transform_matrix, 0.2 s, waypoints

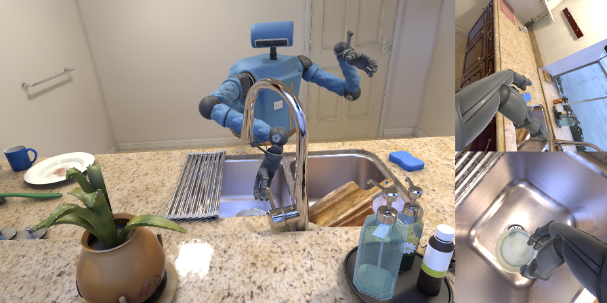R 495 -569 154, 40 -65 -65, -63 32 -71, 47, tips 17 15 124, 26 78 125, 6 79 125, -15 78 121. L 509 86 511, 41 -91 -3, -84 -39 38, 96, tips 17 13 122, 29 -106 124, 6 -107 125, -18 -107 121. Camera 1124 -1235 792, -69 58 -44, 67 74 -8
right matrix: -0.663 -0.630 0.405 0.495 -0.695 0.316 -0.646 -0.569 0.279 -0.709 -0.648 0.154; gripper: 0.047; thumb: 0.017 0.015 0.124; index: 0.026 0.078 0.125; middle: 0.006 0.079 0.125; ring: -0.015 0.078 0.121
left matrix: 0.356 -0.842 0.407 0.509 0.132 -0.386 -0.913 0.086 0.925 0.378 -0.026 0.511; gripper: 0.096; thumb: 0.017 0.013 0.122; index: 0.029 -0.106 0.124; middle: 0.006 -0.107 0.125; ring: -0.018 -0.107 0.121

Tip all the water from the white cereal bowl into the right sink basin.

right matrix: -0.752 -0.545 0.371 0.485 -0.634 0.443 -0.634 -0.557 0.181 -0.712 -0.678 0.135; index: 0.027 0.079 0.125; middle: 0.006 0.078 0.125
left matrix: 0.355 -0.842 0.407 0.509 0.133 -0.385 -0.913 0.086 0.925 0.378 -0.025 0.511
